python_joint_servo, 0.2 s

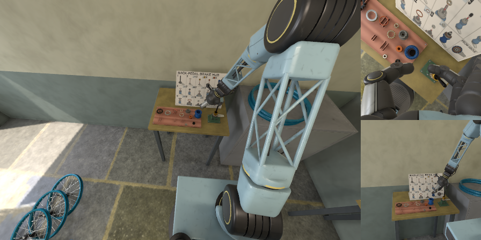R joints 4 30 5 119 43 17 14, 713 68 152, 32 23 -92, 59 -80 1, 31, tips 0 -28 158, 30 124 157, 0 26 160, -30 125 157. Torso joints 553. Camera 14 210 867, 61 5 -79, 8 -100 0
arm.servo_j([0.061, 0.520, 0.081, 2.070, 0.742, 0.288, 0.248])
arm.gripper.move(0.031)
arm.move_thumb(0.000, -0.028, 0.158)
arm.move_index(0.030, 0.124, 0.157)
arm.move_middle(0.000, 0.026, 0.160)
arm.move_ring(-0.030, 0.125, 0.157)
torso.move(0.553)

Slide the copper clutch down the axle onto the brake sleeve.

arm.servo_j([-0.002, 0.560, 0.036, 2.012, 0.637, 0.384, 0.220])
arm.move_middle(0.000, 0.025, 0.160)
